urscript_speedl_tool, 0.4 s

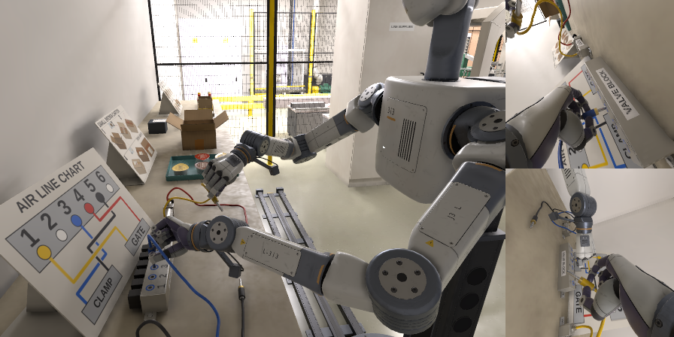R -125 385 792, -63 75 -20, -17 -38 -91, 3, tips 22 33 106, 21 57 109, 6 45 63, -10 43 56, -22 42 51. L -244 440 608, -90 37 -23, 24 -3 -97, 0, tips 17 -39 105, 19 -62 107, 6 -45 63, -10 -43 56, -22 -42 51. Base. Camera 525, 0 35 94, 100 1 0

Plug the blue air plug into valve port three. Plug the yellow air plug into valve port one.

speedl(in_tool([0.000, 0.000, 0.000, 0.00, 0.00, 0.00]), a=5) # right
rq_move(255) # right
set_thumb([0.000, 0.000, 0.000]) # right
set_index([0.000, 0.000, 0.000]) # right
set_middle([0.000, 0.000, 0.000]) # right
set_ring([0.000, 0.000, 0.000]) # right
set_little([0.000, 0.000, 0.000]) # right
speedl(in_tool([0.052, -0.001, 0.022, 0.00, 0.00, 0.00]), a=5) # left
rq_move(255) # left
set_thumb([0.000, 0.000, 0.000]) # left
set_index([0.000, 0.000, 0.000]) # left
set_middle([0.000, 0.000, 0.000]) # left
set_ring([0.000, 0.000, 0.000]) # left
set_little([0.000, 0.000, 0.000]) # left
set_base([0.000, 0.000, 0.000])
